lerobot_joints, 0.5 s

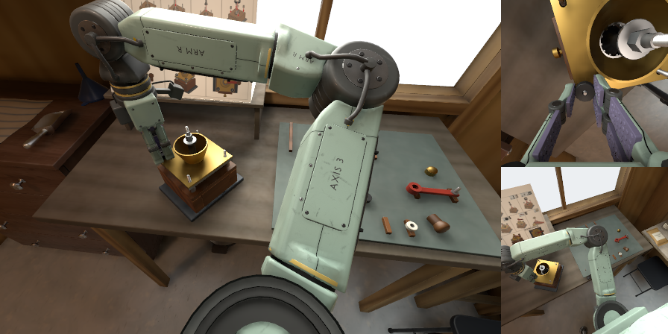R joints 22 113 -75 108 -64 97 140, 569 264 134, 0 0 -100, -76 -65 0, 24. Torso joints 619. Base. Camera 234 10 487, 66 9 -75, 13 -99 0
{"j1.pos": 22.1, "j2.pos": 112.6, "j3.pos": -74.6, "j4.pos": 108.4, "j5.pos": -63.6, "j6.pos": 96.5, "j7.pos": 140.3, "grip.pos": 20, "t1.pos": 619.0, "forward.pos": 0.0, "left.pos": 0.0, "turn_left.pos": 0.0}

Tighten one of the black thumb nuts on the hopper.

{"j1.pos": 22.9, "j2.pos": 115.6, "j3.pos": -76.6, "j4.pos": 108.4, "j5.pos": -61.4, "j6.pos": 93.7, "j7.pos": 162.1, "grip.pos": 29, "t1.pos": 618.8, "forward.pos": 0.0, "left.pos": 0.0, "turn_left.pos": 0.0}
